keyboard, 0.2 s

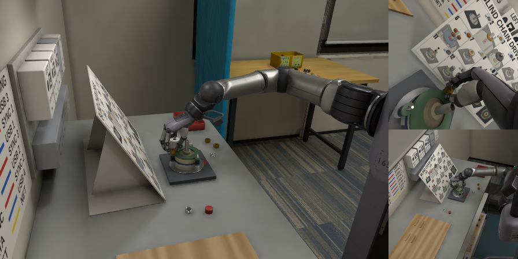R -45 474 842, -11 99 -4, -94 -12 -31, 10, tips 9 29 104, 20 51 106, 6 52 106, -8 34 49. Base. Camera 546, 2 43 90, 100 -4 0

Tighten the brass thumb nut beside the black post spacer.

> s1 e20 x10 index 0 -1 -1 ring 0 1 -2
